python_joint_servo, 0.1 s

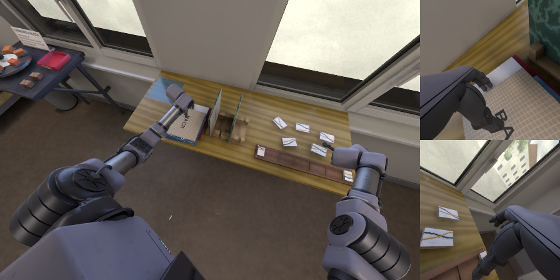R joints 70 3 8 137 33 -136, 807 -288 150, 24 -27 -93, 88 -34 32, 96, tips 15 -12 123, 26 105 124, 5 106 125, -16 106 122, -40 102 103. L joints 16 31 80 21 -74 21, 513 516 61, -19 -9 -98, -88 -43 21, 73, tips 15 -2 124, 24 -90 126, 5 -90 125, -11 -40 66, -27 -38 59. Torso joints 526. Base. Camera 205 42 797, 31 29 -91, 68 -73 0
right.servo_j([1.217, 0.056, 0.143, 2.388, 0.569, -2.369])
right.gripper.move(0.096)
right.move_thumb(0.015, -0.012, 0.123)
right.move_index(0.026, 0.105, 0.124)
right.move_middle(0.005, 0.106, 0.125)
right.move_ring(-0.016, 0.106, 0.122)
right.move_little(-0.040, 0.102, 0.103)
left.servo_j([0.280, 0.535, 1.389, 0.364, -1.286, 0.374])
left.gripper.move(0.073)
left.move_thumb(0.015, -0.002, 0.124)
left.move_index(0.024, -0.090, 0.126)
left.move_middle(0.005, -0.090, 0.125)
left.move_ring(-0.011, -0.040, 0.066)
left.move_little(-0.027, -0.038, 0.059)
torso.move(0.526)
base.move(0.000, 0.000, 0.000)

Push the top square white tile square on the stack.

right.servo_j([1.227, 0.055, 0.122, 2.376, 0.562, -2.354])
left.servo_j([0.170, 0.571, 1.538, 0.344, -1.237, 0.458])
left.gripper.move(0.075)
left.move_index(0.024, -0.092, 0.126)
left.move_middle(0.005, -0.092, 0.125)
left.move_little(-0.027, -0.038, 0.060)
